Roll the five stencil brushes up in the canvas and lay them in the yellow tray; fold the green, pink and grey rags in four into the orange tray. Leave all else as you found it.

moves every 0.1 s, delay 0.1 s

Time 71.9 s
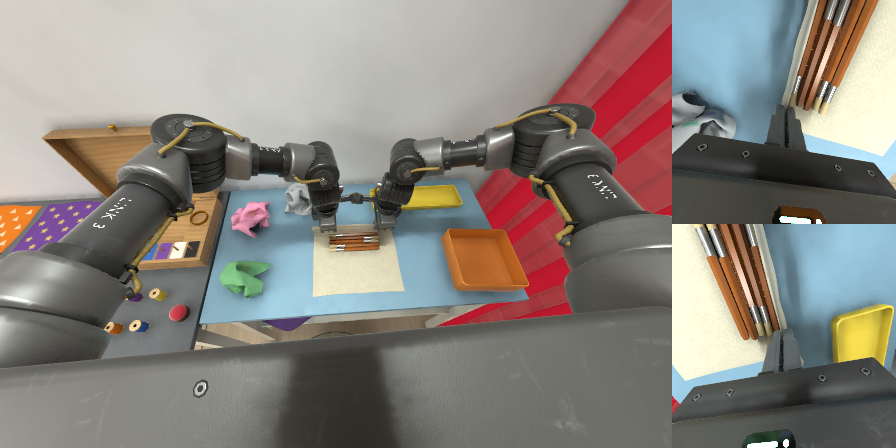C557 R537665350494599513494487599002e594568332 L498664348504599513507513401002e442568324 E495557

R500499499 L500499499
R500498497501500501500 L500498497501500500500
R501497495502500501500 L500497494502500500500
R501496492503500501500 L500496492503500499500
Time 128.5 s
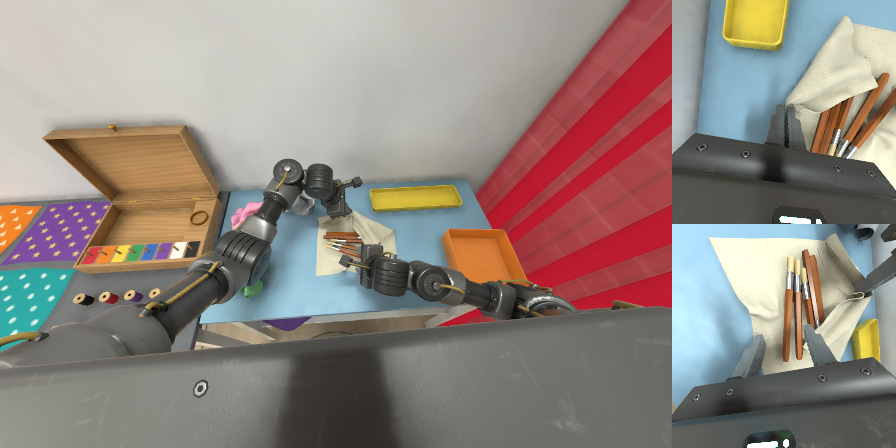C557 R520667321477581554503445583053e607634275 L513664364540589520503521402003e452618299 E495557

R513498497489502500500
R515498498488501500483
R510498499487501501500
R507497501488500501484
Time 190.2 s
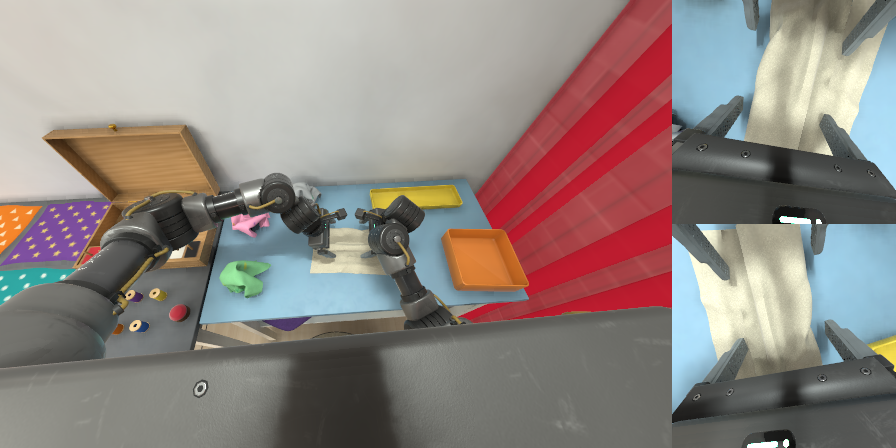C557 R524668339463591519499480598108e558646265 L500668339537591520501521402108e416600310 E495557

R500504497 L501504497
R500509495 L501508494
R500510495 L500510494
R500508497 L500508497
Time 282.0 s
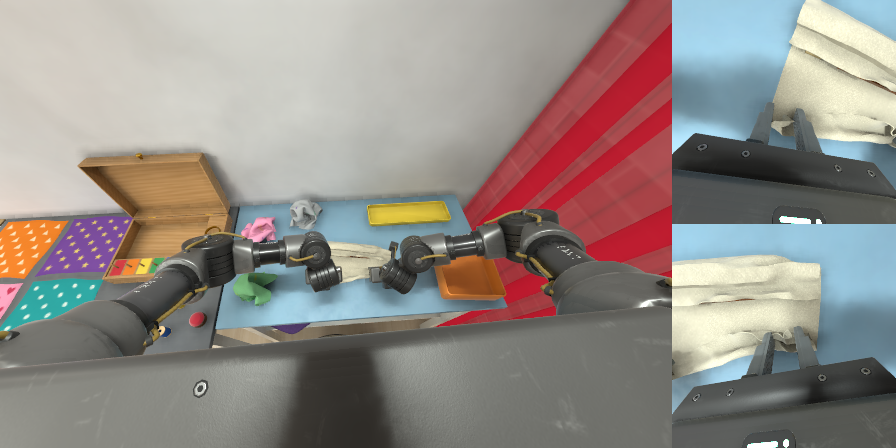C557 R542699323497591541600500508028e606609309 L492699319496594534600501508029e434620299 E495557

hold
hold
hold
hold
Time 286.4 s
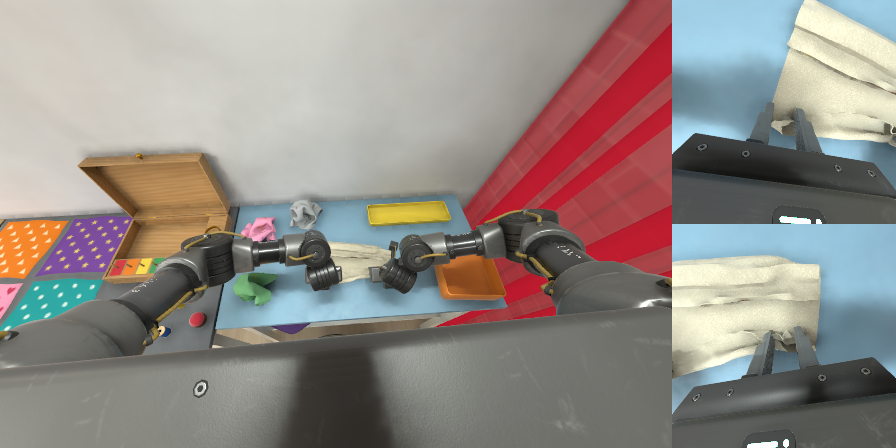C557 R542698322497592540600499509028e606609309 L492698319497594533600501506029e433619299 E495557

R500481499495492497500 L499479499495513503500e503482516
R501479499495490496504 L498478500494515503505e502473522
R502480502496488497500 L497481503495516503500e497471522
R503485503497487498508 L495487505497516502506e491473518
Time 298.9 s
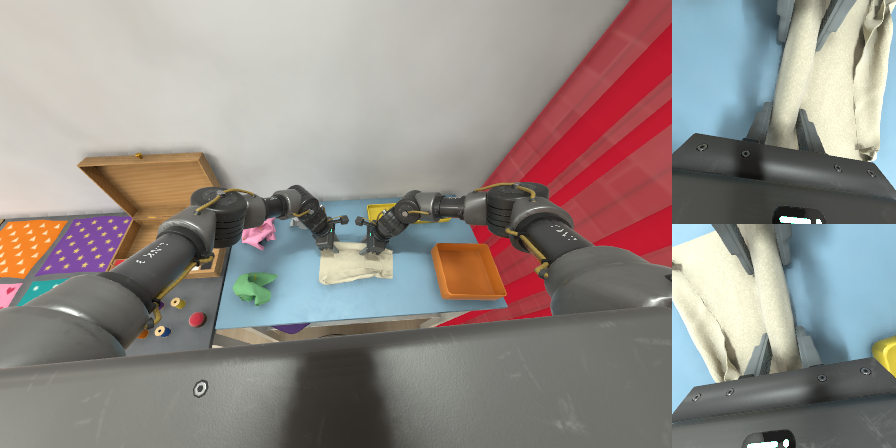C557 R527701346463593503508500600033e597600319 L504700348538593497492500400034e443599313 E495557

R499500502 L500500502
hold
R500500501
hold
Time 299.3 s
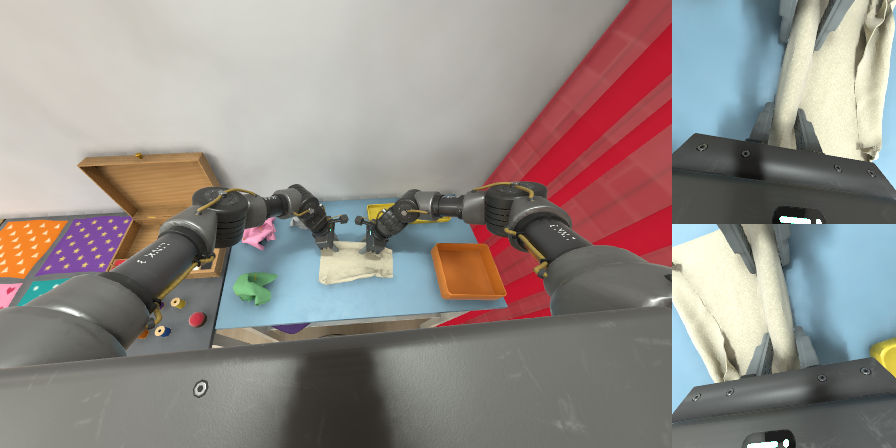C557 R527701347463593503507500600029e597600319 L504700349538593497492500400029e443599313 E495557

hold
hold
hold
hold
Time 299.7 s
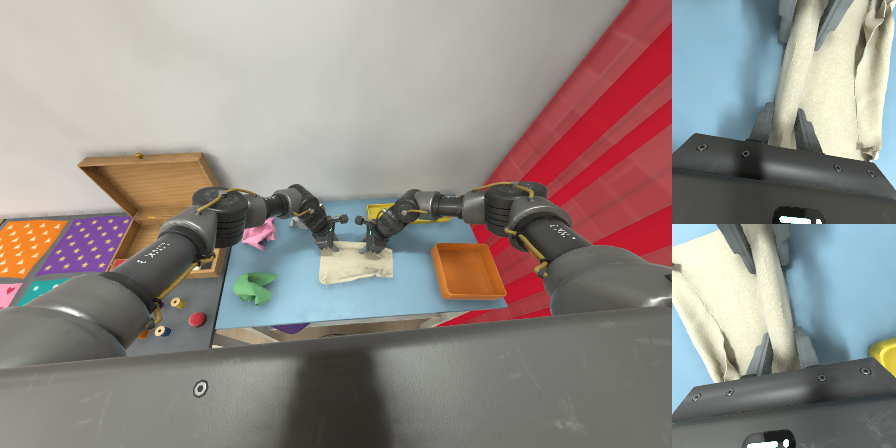C557 R527701347463593503507500600029e597600319 L504700349538593497492500400029e443599314 E495557

R500501501500500500494 L500501501500500500495
R499502501 L499501502
hold
hold
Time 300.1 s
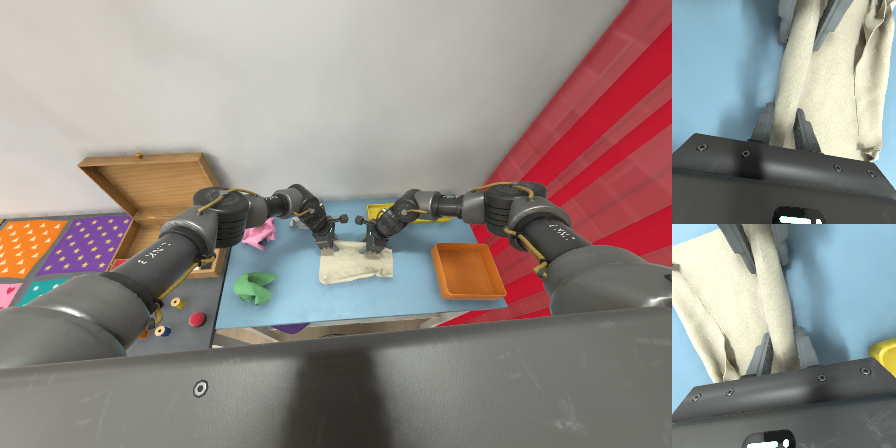C557 R527701348463593503507500600030e596600320 L504700349538592497492500400027e444599314 E495557

hold
hold
hold
R500502500500500500507
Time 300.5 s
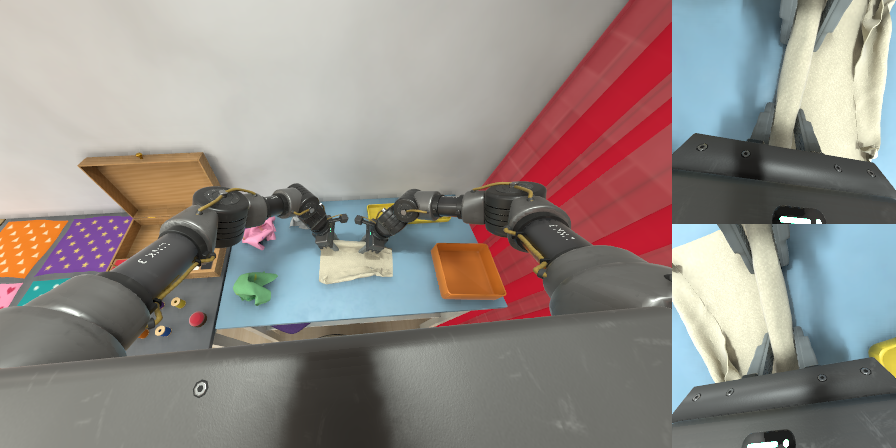C557 R527701348462593503508500600027e596600320 L504700350538592497492500400028e444599314 E495557

hold
hold
hold
hold
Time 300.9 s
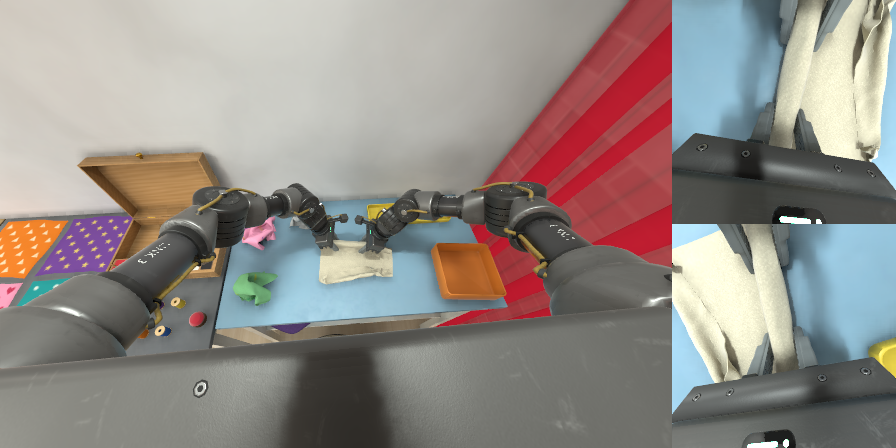C557 R527701348462593503508500600027e596600320 L504700350538592497492500400028e444599314 E495557

hold
hold
hold
hold
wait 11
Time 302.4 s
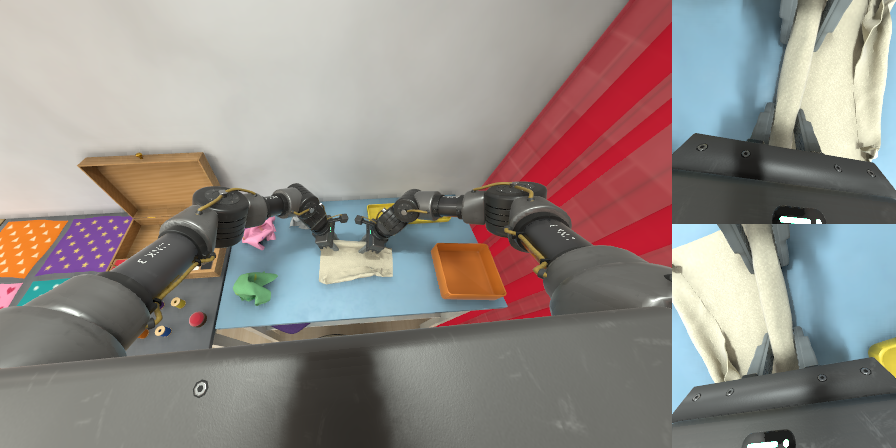C557 R527701348462593503508500600027e596600320 L504700350538592497492500400028e444599314 E495557

hold
R500502500503500498500 L500503501504500501500
R500501500507500497500 L500502501508500502500
R500500500510501497500 L499501500511499502500
R500500500512501496500 L499501501512499502500
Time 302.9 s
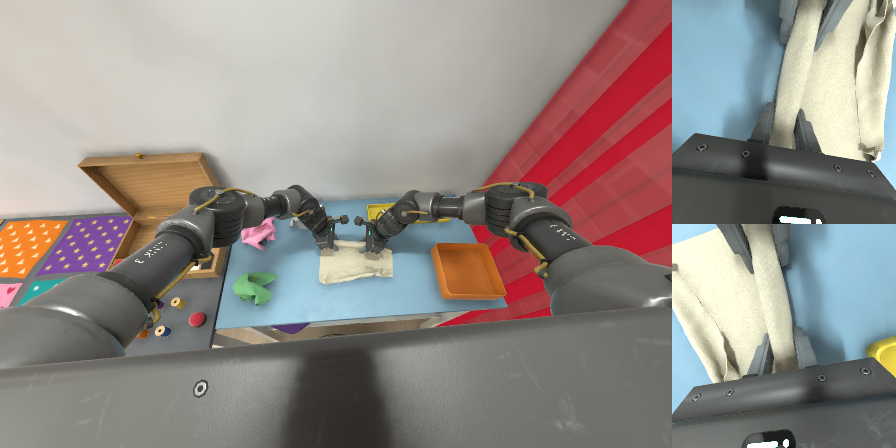C557 R527700348464593507508495600027e597600319 L504700350537593502492505400028e441599314 E495557

R500499500513500496500 L500500501514499502500
R500499500514500496500 L500500500515499502500
R500499499514501496500e503504496 L500499500515499502500
R500499499514501496500 L500499500515499502500
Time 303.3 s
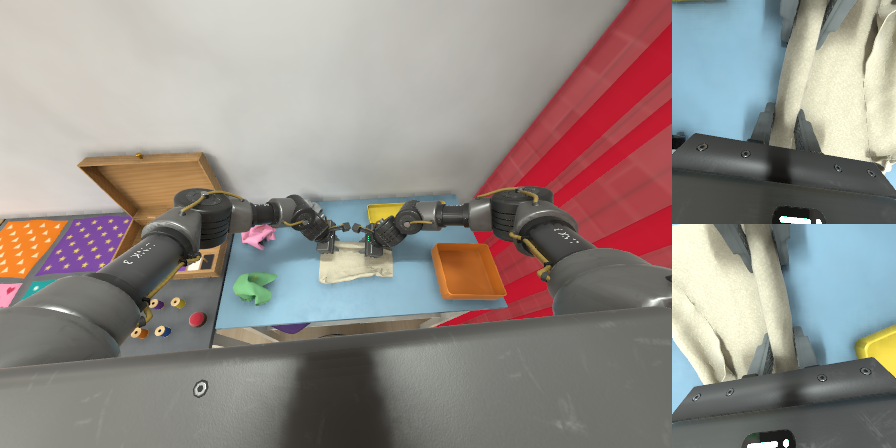C557 R527700348469592525507477597027e600602317 L504699350534592520493524403027e434600313 E495557

R499499499514501496500 L500499500515499501500
R500499499514501496500 L500498499515499501500e494504497
R499499499515501496500 L500499499515498502500
R499500499515502496500 L501499499515498502500
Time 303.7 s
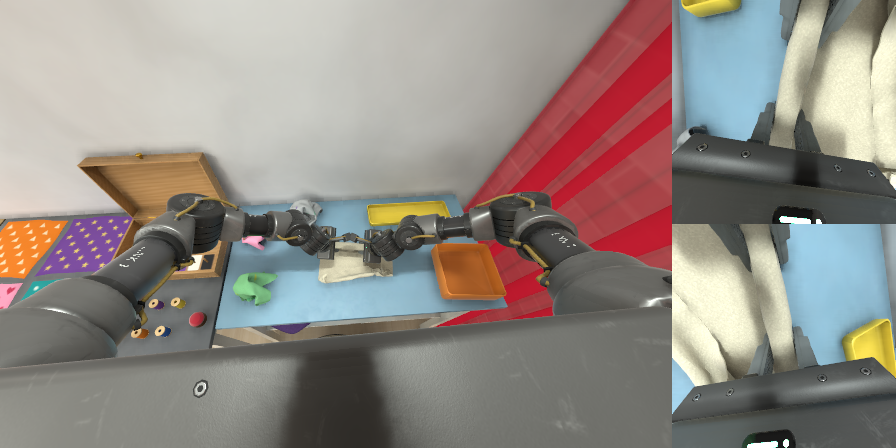C557 R527699347475587543507457590026e601604315 L503699349532586539493543410027e430602312 E495557

R499500498514502496500 L501499498514498501496
R499500498514502496500 L501499499514498501508
R499500498513502496500 L500499499514498501500
R500501498513502497500 L500499499513499501500
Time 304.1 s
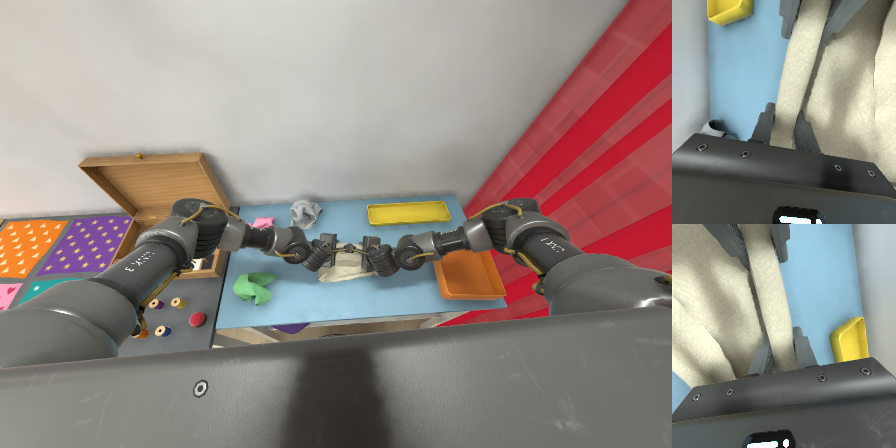C557 R527698347481577561506439579026e598608314 L503698349528577557494561421027e430605310 E495557

R500501498512501497509e478508502 L501500499513499501500
R500501499511501497500e477512499 L501500499512498501500e510511494
R500502499510502497500 L501500498510498501500
R500502499508502498500e477509499 L501500499508499500500e508511494
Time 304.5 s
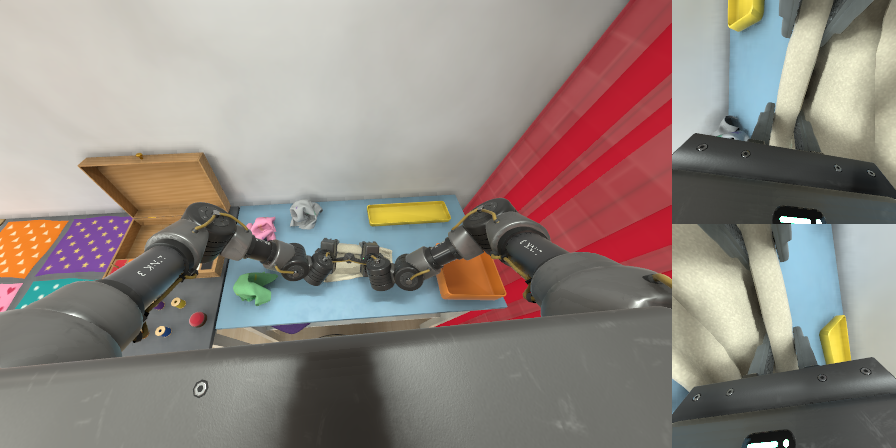C557 R527697346486566574505426567026e590611315 L503697348525566571495574433027e433608309 E495557

R500502499506501498500e483509497 L501501500507499500500
R500502499505500499500 L501501500505499500500e505508495
R500502500503500499500 L501501500
L501501500501500500500
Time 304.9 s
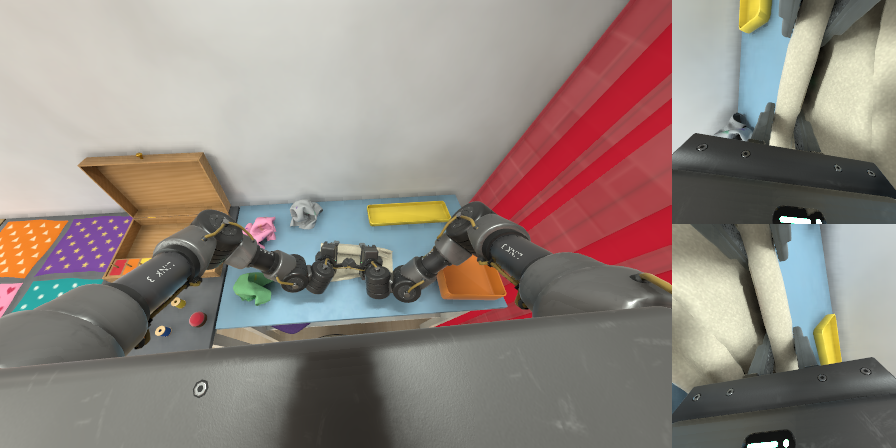C557 R527697346488558580505420559026e582613315 L503697348524558578496581441027e436611307 E495557

hold
hold
hold
L501501501
R500503500500500500510 L501501501500500500510
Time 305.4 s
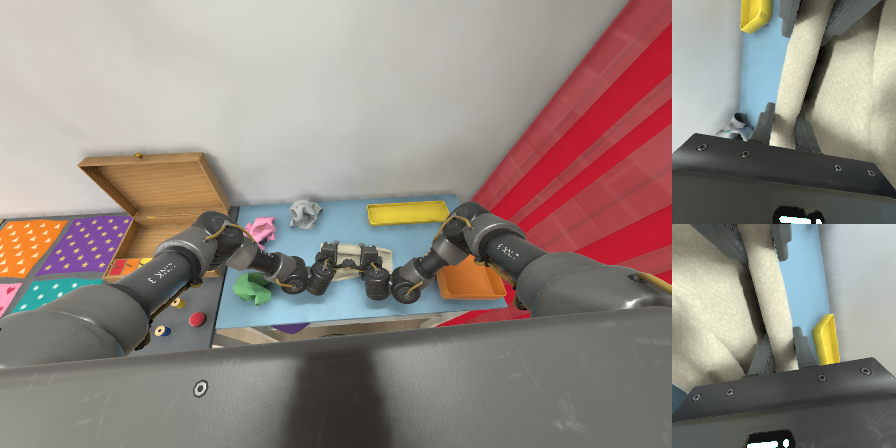C557 R527697346489558581505419558026e581613315 L503697348524557578496581442027e436611306 E495557

R500501500500500500504e504503496 L501500501500500500504
R500499501e506503495 L501498501e497502498
R502501499e508503495 L499498501e493503497
R505499501e508502497 L496499501e491503497
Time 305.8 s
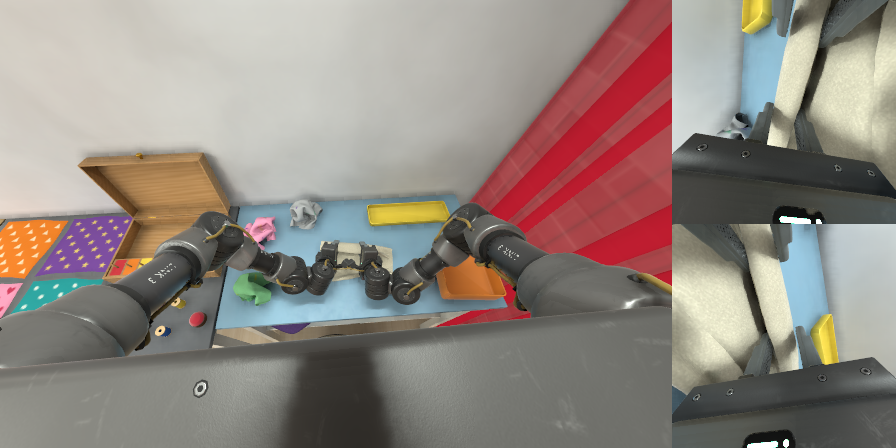C557 R527697345489558581504419558030e581614314 L503697348524557579496581442031e436612306 E495557

R508499500e510501497 L491499501e490502498
R511500499e511501497 L488500501e488501498
R514500499e514502495 L486500501e485502497
R517500498e517503492 L483500502e482503495
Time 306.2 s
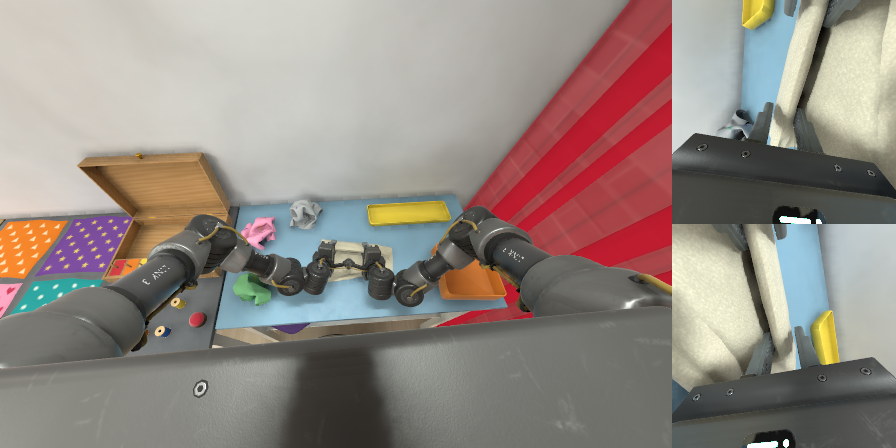C557 R530696345489558581505419559030e585615313 L500696348524557578496581442031e431613305 E495557

R518500498e519504490 L483500502e481504494
R518500499e520504489 L482500501500500500510e480505493
R518500499500500500500e521504489 L482500501e479505492
R517500499500500500514e521503488 L482497504e479504492
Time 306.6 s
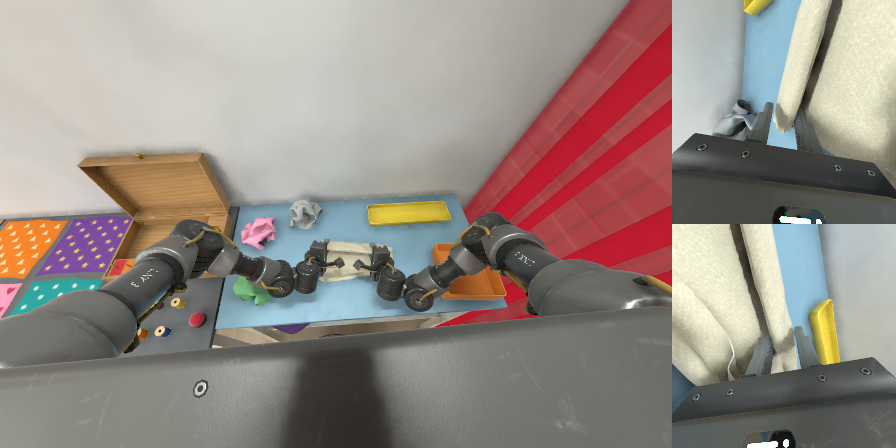C557 R537696345489558581504419559030e593616309 L493696348524558578496581441031e423614302 E495557

R517499500e521502488 L482499503e479504491
R517496501e522500488 L482500503e480505490
R518495502e523499488 L482500502e481505489
R519500500e522501485 L483500502e481505488
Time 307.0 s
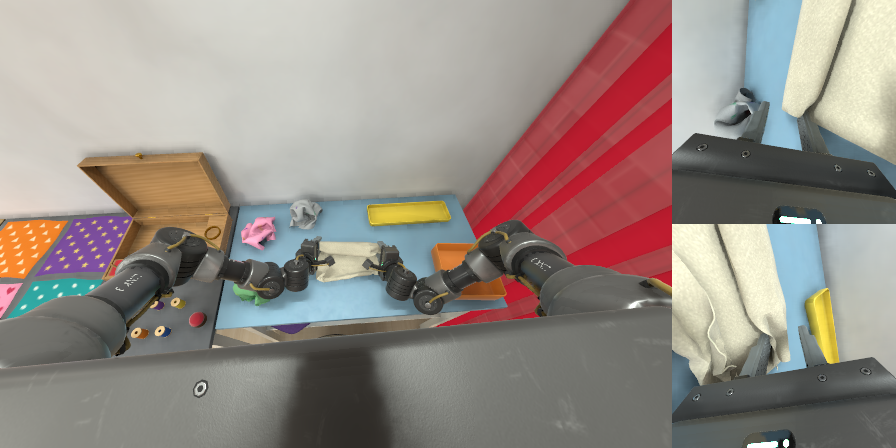C557 R544695345489558581505419559044e602617304 L486695349524558578496581441041e415616299 E495557

R517500499e519502485 L487500501e486504490
R516500498e518502485 L490500500
R515500498e517501485 L494500501
R515500499e517501484 L498500500
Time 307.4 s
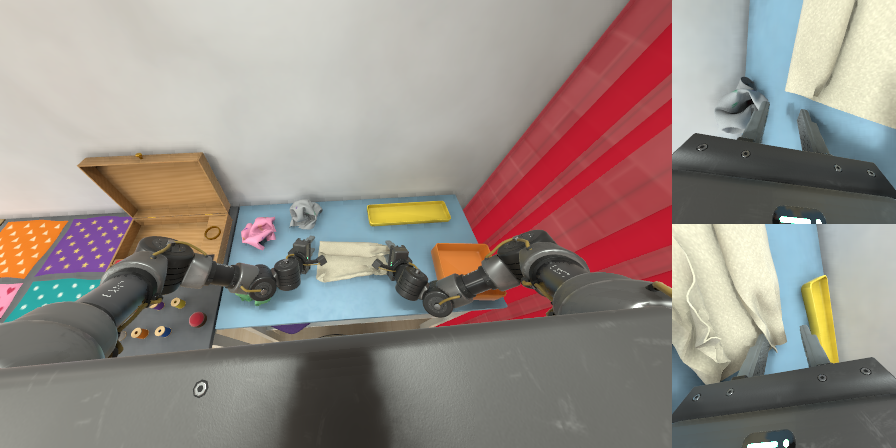C557 R551695345489558581504419559044e611617298 L480695350524558578496581442041e409617295 E495557

R515500499e515499488 L500500500
R514500498
R513500499
R511500499
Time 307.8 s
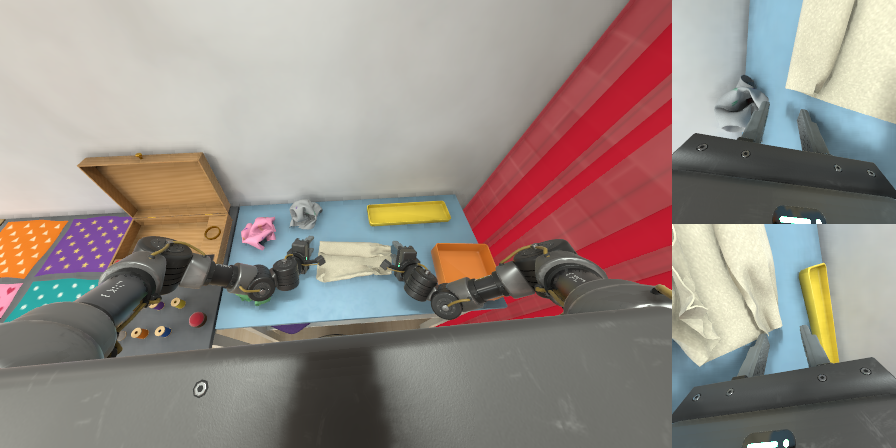C557 R558695344489558581504419559044e617617293 L479695350524558578496581442041e408617295 E495557

R507500499
R503500499
hold
hold
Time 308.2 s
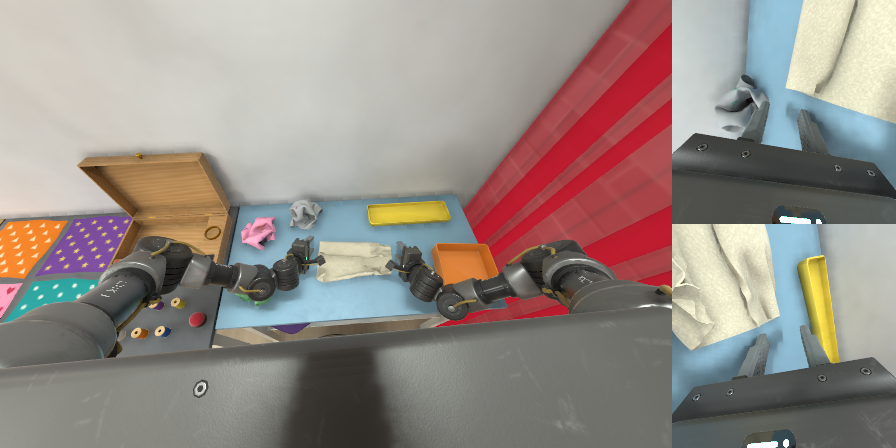C557 R561695344489558581505419559044e619616292 L479695350524558578496581442041e408617295 E495557

hold
R500499500 L499499499499500500500
R500497499499500500500 L499497497498500501500
R500492495496501500500 L498492492494499501500
R499488492493502500496 L497488487490498501500
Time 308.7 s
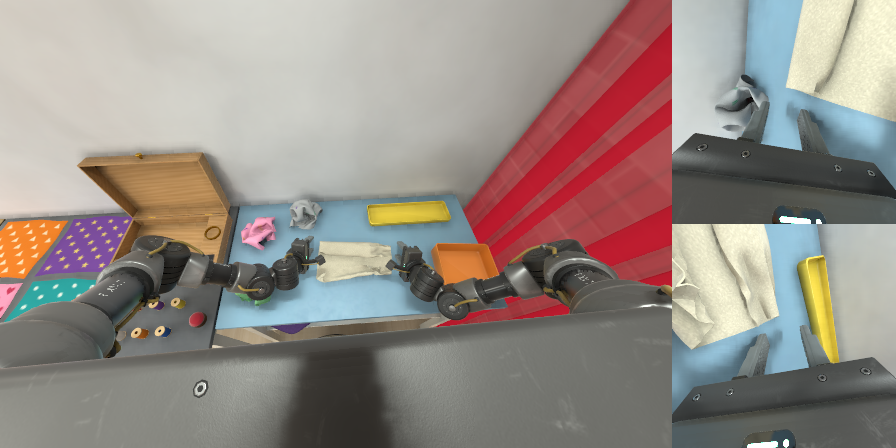C557 R561694343489559580505420560044e620615292 L479695349523560577495580440041e407617295 E495557

R497485490490502500500 L497486485489495501500
R497484490489504501495 L498488484489493500500
R497486491490507502500 L500492486489489498500
R497491492491509503500 L501496490491486496497
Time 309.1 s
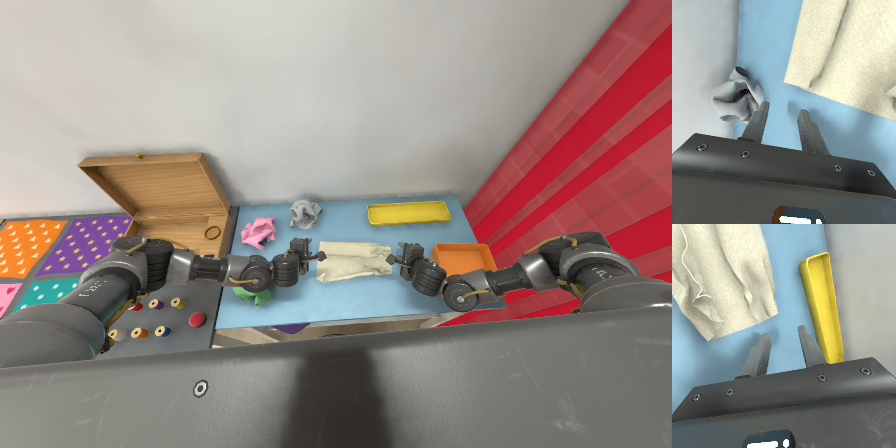C557 R560688339493570571509429570039e625609294 L478689343517571568501569428041e401614294 E495557

R495496494492511505500 L503498492493485495500
R495499495492513505500 L503499493494485495500
R495500495493513505500 L504500493494484495500
R495500495494513505497e501512486 L504500492493484494500
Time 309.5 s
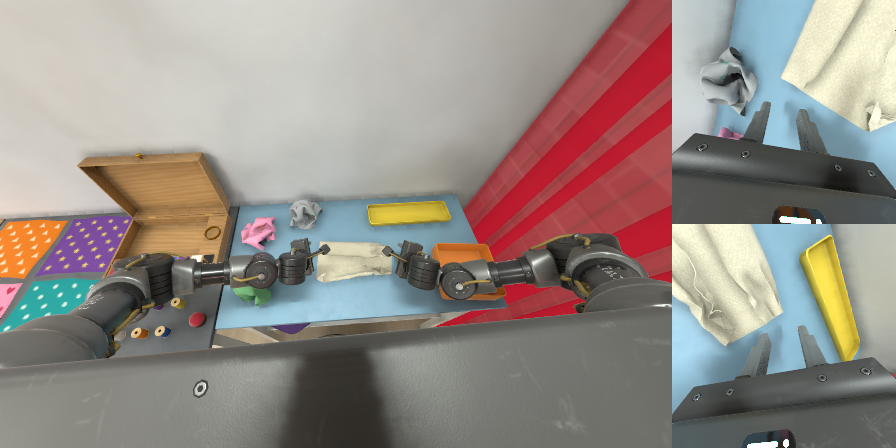C557 R558686337499577564525439575039e626608293 L479688340508577563522560423038e402621288 E495557

R494501495494513506497e498520478 L503500492493484494500
R494501495493513506500e494529469 L503500492494484495500
R495501495493513505500e487536463 L504499493494484495500
R495500496494513505500e477542458 L504500493494485495497
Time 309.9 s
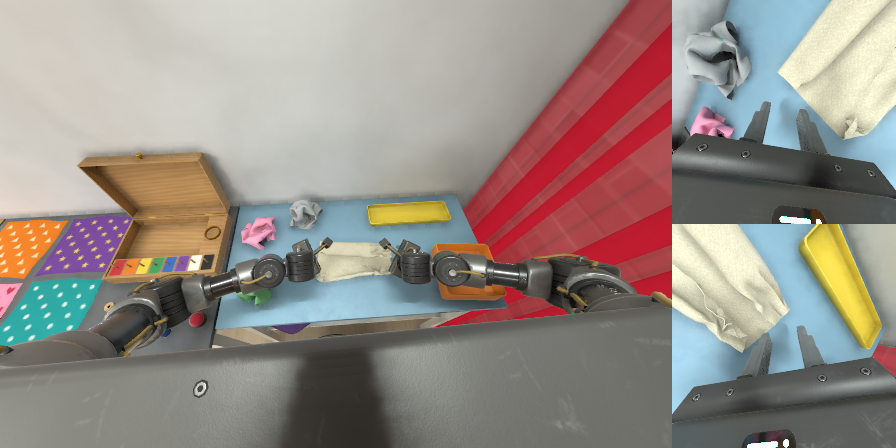C557 R556687335504583556544449573036e625616284 L480689336500583556545550426038e408631278 E495557

R495500497494514505500e467546453 L503500492494485495500
R496500497494514505500e456545452 L504500492494484495500
R496499496494514505500 L504499493494484495500
R495499496494514505497 L504499492494484495500
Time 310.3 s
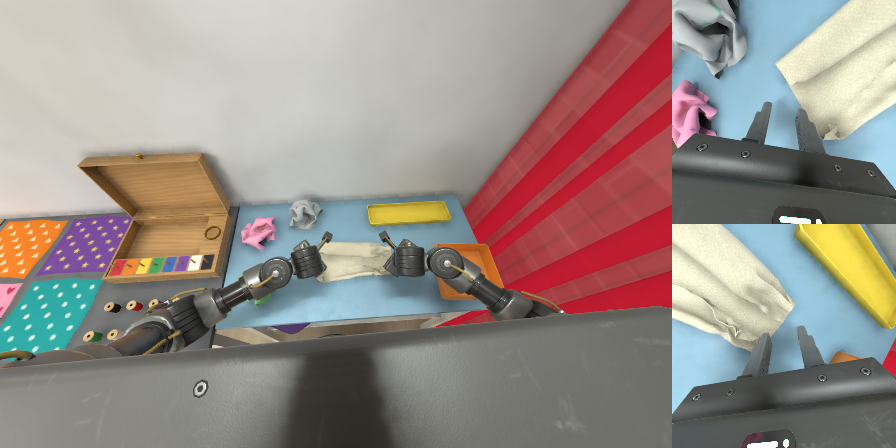C557 R554687333507588546562460567036e612635265 L482688333495588548564539434035e416638269 E495557

R495499497494514505500 L504499492494484495500
R494499497494514504500 L504500492494484495500
R493499497494514504500 L504500492494484495500
R493499497494514505500 L504500492494484495500
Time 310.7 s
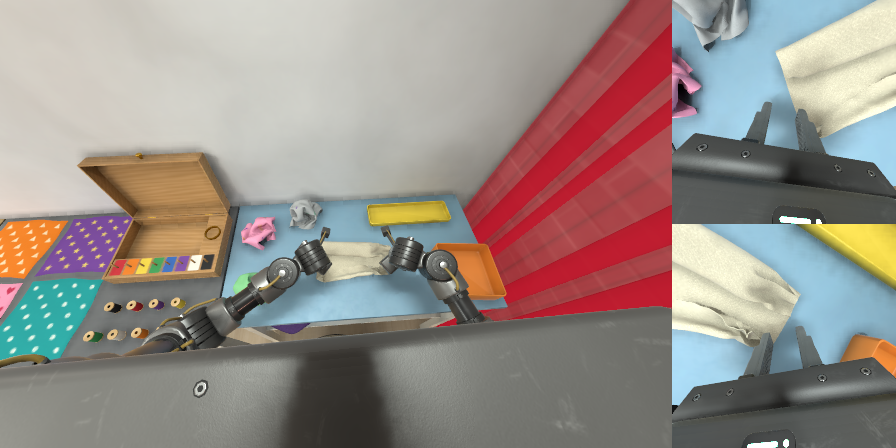C557 R552688331509593536577471556033e590646251 L484688330492592538581528448035e425643263 E495557

R493499497494513505500 L505499492493484495500
R493499496494513505500 L505499492493484495497
R493499496494514505500 L505499492494485495500
R493500496494514505497 L505500492494485495500
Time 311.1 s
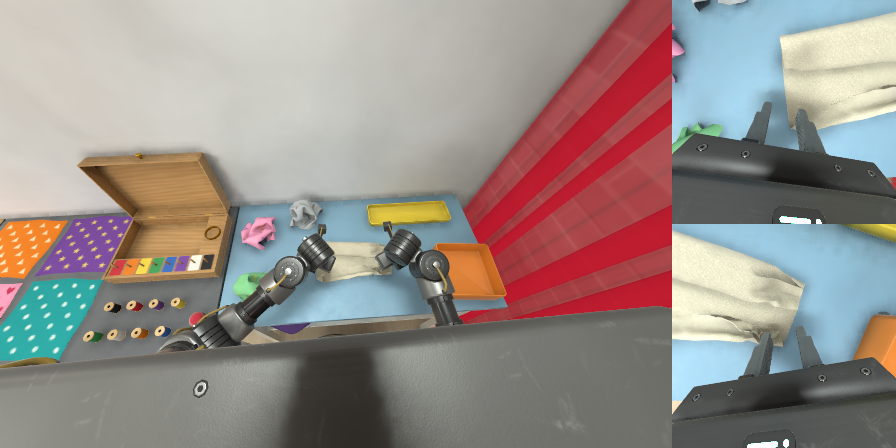C557 R549687329507596525589482542033e573649247 L486688326492596527593517466032e433645259 E495557

R493500496494514505500 L505500491494484495500
R493500495494513505500 L505499491494484495500
R493499495494513505500 L506499492493484495500
R493499496494513505500 L506499493494485495500
